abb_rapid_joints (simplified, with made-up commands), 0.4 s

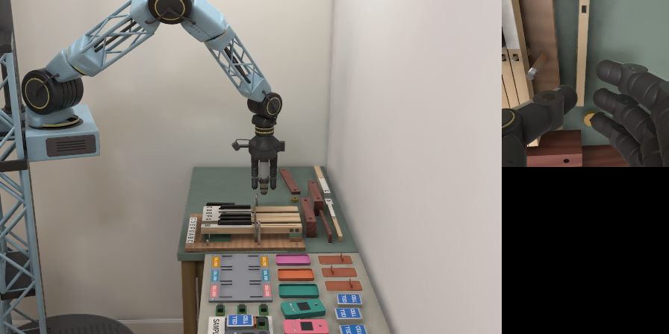R joints 44 51 39 107 -46 38 -48, 682 -150 96, 2 6 -100, 34 94 6, 15, tips 0 -20 175, 30 18 178, 0 18 178, -30 18 178. Torso joints 582. Camera 5 -2009 833, 30 90 -32, 95 -32 0
MoveAbsJ [44.4,51.5,39.1,107.3,-46.0,37.7,-48.4], v10, fine, tool0;
g_MoveTo 15.0;
Set_thumb [0.0,-20.3,175.5];
Set_index [30.3,18.5,178.2];
Set_middle [0.0,17.9,178.3];
Set_ring [-30.3,17.8,178.1];
Set_torso [581.8];

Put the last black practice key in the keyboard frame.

MoveAbsJ [43.5,52.8,37.8,106.9,-46.9,36.4,-47.8], v50, fine, tool0;
g_MoveTo 14.9;
Set_thumb [0.0,-19.9,174.8];
Set_index [30.3,18.9,178.1];
Set_middle [0.0,18.7,178.4];
Set_ring [-30.3,17.9,178.0];
